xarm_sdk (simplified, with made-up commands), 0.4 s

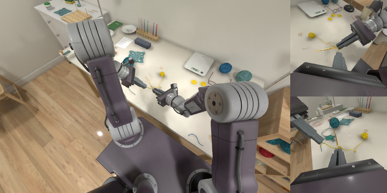R 360 232 813, 28 81 -52, 94 -33 0, 4. L 320 289 858, 39 -55 -74, -82 -57 0, 0. Camera -5 42 1417, 42 31 -86, 59 -81 0
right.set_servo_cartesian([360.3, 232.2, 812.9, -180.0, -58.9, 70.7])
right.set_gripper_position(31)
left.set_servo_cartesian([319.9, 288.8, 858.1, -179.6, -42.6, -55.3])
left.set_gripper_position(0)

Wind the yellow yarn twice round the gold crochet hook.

right.set_servo_cartesian([360.2, 232.3, 812.9, -179.9, -58.9, 70.7])
right.set_gripper_position(13)
left.set_servo_cartesian([342.4, 351.5, 821.5, -180.1, -42.1, -55.3])
